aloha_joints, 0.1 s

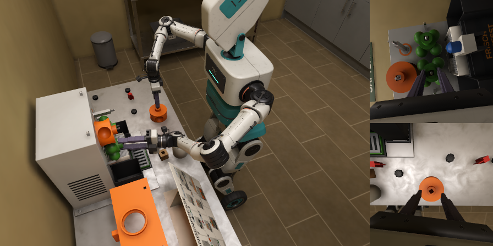R joints 90 61 -106 121 82 -77 -112, 376 -259 133, 0 0 -100, -13 -99 0, 64. L joints 87 31 -127 106 -30 -69 -142, 628 85 256, 96 -27 -1, -1 0 -100, 37. Torso joints 363. Base. Camera 598 834 1190, -23 -62 -75, -94 34 0
[1.516, 0.549, -2.215, 1.852, -0.530, -1.207, -2.472, 0.29, 1.577, 1.070, -1.843, 2.114, 1.433, -1.338, -1.956, 0.50, 0.363, 0.000, 0.000, 0.000]

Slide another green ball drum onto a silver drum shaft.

[1.512, 0.542, -2.209, 1.823, -0.541, -1.197, -2.462, 0.21, 1.577, 1.071, -1.843, 2.114, 1.433, -1.338, -1.956, 0.50, 0.363, 0.000, 0.000, 0.000]
